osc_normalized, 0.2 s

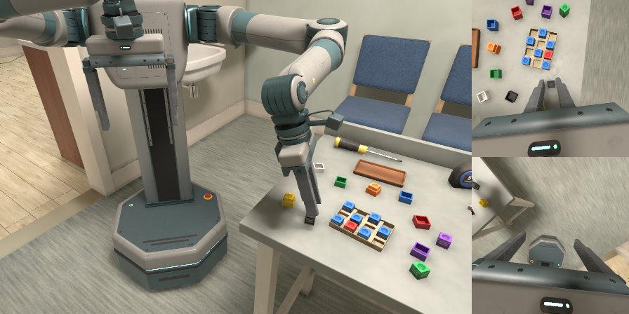R 602 29 228, 0 0 -100, 0 -100 0, 128. L 727 383 52, 17 29 -94, 86 -51 0, 30. Camera 1201 121 498, -83 15 -53, 18 98 0

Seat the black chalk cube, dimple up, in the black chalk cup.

[-0.002, 0.000, 0.001, 0.000, 0.000, 0.000, -1.00, -0.001, 0.000, -0.004, 0.000, 0.000, 0.000, 0.53]
